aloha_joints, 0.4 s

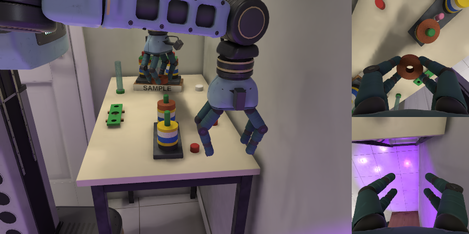R joints 102 50 -112 72 -79 81 -163, 562 -349 151, 0 0 -100, 100 6 0, 59, tips 19 -37 131, 19 37 131, -19 37 131, -19 -38 131. L joints 90 27 -91 107 -90 89 -51, 410 42 153, 0 1 -100, -66 -75 0, 31, tips 19 23 130, 19 -25 131, -19 -25 131, -19 23 130. Torso joints 693. Base. Camera 467 -795 424, -1 90 -44, 100 1 0
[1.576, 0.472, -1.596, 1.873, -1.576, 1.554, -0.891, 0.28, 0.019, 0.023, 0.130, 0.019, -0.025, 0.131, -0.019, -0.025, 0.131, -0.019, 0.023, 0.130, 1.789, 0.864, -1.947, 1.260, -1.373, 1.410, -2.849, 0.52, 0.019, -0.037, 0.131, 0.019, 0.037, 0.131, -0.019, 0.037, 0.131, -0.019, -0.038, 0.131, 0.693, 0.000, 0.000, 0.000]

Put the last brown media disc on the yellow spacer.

[1.601, 0.059, -1.561, 1.464, -1.547, 1.587, -0.886, 0.15, 0.018, 0.006, 0.125, 0.019, 0.000, 0.121, -0.019, 0.002, 0.120, -0.019, -0.001, 0.120, 1.789, 0.866, -1.947, 1.262, -1.372, 1.410, -2.848, 0.53, 0.019, -0.038, 0.131, 0.019, 0.038, 0.131, -0.019, 0.038, 0.131, -0.019, -0.039, 0.131, 0.693, 0.000, 0.000, 0.000]
